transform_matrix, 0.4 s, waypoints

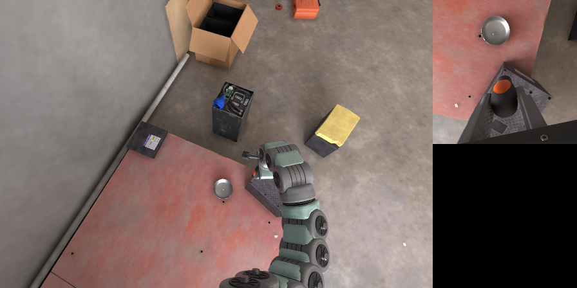R 390 -284 400, 0 0 -100, 91 -41 0, 34. Base. Head -26 69. Camera 271 -25 1287, 33 -16 -93, -43 -90 0
matrix: 0.415 0.910 -0.001 0.390 0.910 -0.415 0.003 -0.284 0.002 -0.003 -1.000 0.400; gripper: 0.034
base: 0.000 0.000 0.000
head: -0.449 1.198

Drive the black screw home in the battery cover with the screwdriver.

matrix: 0.962 0.272 0.002 0.386 0.272 -0.962 0.000 -0.282 0.002 0.000 -1.000 0.396; gripper: 0.025
head: -0.446 1.198
